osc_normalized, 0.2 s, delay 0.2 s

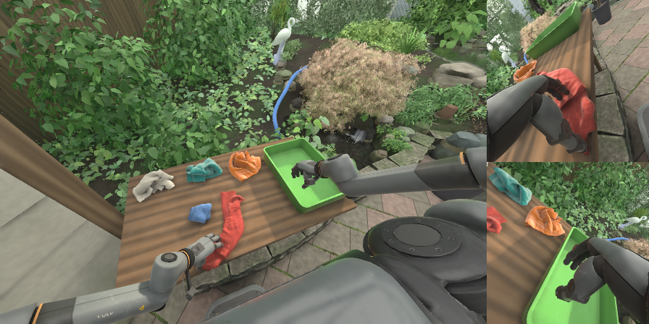R 440 -399 174, 0 0 -100, 100 0 0, 45, tips 16 16 124, 26 77 125, 6 78 125, -15 78 121. L 327 43 18, 4 -4 -100, -51 86 -6, 91, tips 17 8 122, 28 -100 123, 6 -100 124, -17 -95 121. Base. Camera 125 -27 746, 64 -23 -73, -33 -94 0

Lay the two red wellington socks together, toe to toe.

[0.000, 0.000, 0.000, 0.000, 0.000, 0.000, 0.06, 0.000, 0.000, 0.000, 0.000, 0.000, 0.000, 0.000, 0.000, 0.000, 0.000, 0.000, 0.000, -0.005, 0.011, -0.001, 0.000, 0.000, 0.000, -1.00, 0.000, 0.000, 0.000, 0.001, -0.009, 0.002, 0.000, -0.011, 0.001, -0.001, -0.009, 0.000, 0.000, 0.000, 0.000]
